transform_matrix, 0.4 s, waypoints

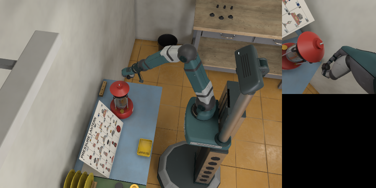R 560 -224 322, 1 -35 -94, 100 2 0, 12, tips 15 28 124, 15 65 125, 6 44 63. Base. Camera 280 920 1763, 10 -57 -81, -99 -16 0
matrix: -0.018 1.000 0.005 0.560 0.938 0.018 -0.346 -0.224 -0.346 -0.001 -0.938 0.322; gripper: 0.012; thumb: 0.015 0.028 0.124; index: 0.015 0.065 0.125; middle: 0.006 0.044 0.063
base: 0.000 0.000 0.000

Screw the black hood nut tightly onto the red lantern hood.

matrix: -0.127 0.991 0.044 0.604 0.930 0.134 -0.343 -0.166 -0.346 -0.003 -0.938 0.346; gripper: 0.000; thumb: 0.016 0.044 0.120; index: 0.017 0.051 0.120; middle: 0.006 0.045 0.063
